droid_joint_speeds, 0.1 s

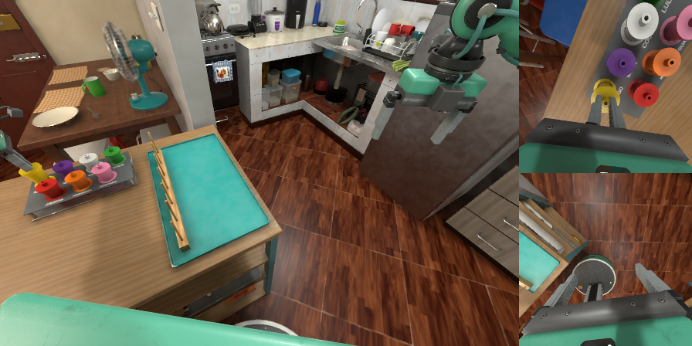R joints 115 51 -92 108 -70 101 -121, 521 -247 325, 0 0 -100, 0 -100 0, 110. L joints 85 79 -86 53 94 -87 -64, 501 812 120, 6 -6 -100, -61 -79 1, 14. Torso joints 566. Base. Camera 134 12 577, 68 9 -72, 13 -99 0

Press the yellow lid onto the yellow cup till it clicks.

[0.00, 0.01, 0.00, 0.00, 0.00, 0.00, 0.00, 0.00, -0.13, -0.01, -0.01, -0.02, 0.06, 0.13, -0.02, 1.00, 0.000, 0.000, 0.000, 0.00]
